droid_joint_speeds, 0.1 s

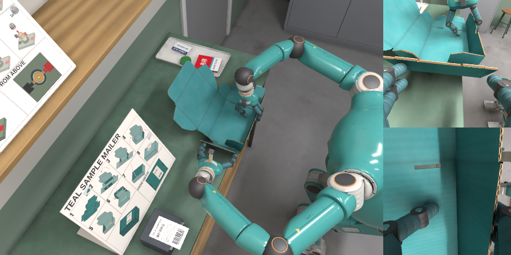R joints 122 48 -72 88 -72 99 70, 500 -54 20, -22 1 -98, -98 0 22, 32, tips 0 -19 142, 12 30 147, -12 30 147. L joints 100 92 -68 93 -21 63 -169, 545 211 91, 4 -89 -46, -100 -6 2, 109, tips 0 64 145, 12 -61 146, -12 -63 147. Torso joints 302. Base. Camera 338 827 1199, 26 -51 -82, -91 -41 -4

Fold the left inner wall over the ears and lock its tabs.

[-0.01, -0.01, -0.01, -0.01, -0.01, -0.01, -0.01, 0.67, 0.000, 0.000, 0.000, 0.000, 0.000, 0.000, 0.000, 0.000, 0.000, 0.17, -0.47, -0.13, -0.69, 0.10, 0.21, 0.07, 0.14, 0.000, 0.000, 0.000, 0.000, 0.000, 0.000, 0.000, 0.000, 0.000, 0.005, 0.000, 0.000, 0.00]
